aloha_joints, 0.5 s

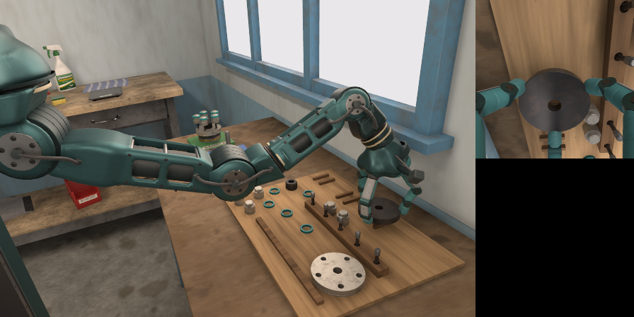R joints 3 62 57 -18 -83 -156, 704 -67 63, 0 0 -100, -86 51 0, 78, tips 0 -47 152, 42 24 152, -40 23 152. Torso joints 473. Base. Camera 286 -580 498, 20 88 -43, 96 -27 -10
[0.053, 1.081, 0.998, -0.310, -1.446, -2.718, 0.52, 0.000, -0.047, 0.152, 0.042, 0.024, 0.152, -0.040, 0.023, 0.152, 0.473, 0.000, 0.000, 0.000]

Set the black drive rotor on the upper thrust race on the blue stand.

[-0.145, 1.032, 1.212, -0.334, -1.617, -2.729, 0.43, 0.000, -0.031, 0.149, 0.020, 0.012, 0.147, -0.019, 0.012, 0.147, 0.473, 0.000, 0.000, 0.000]
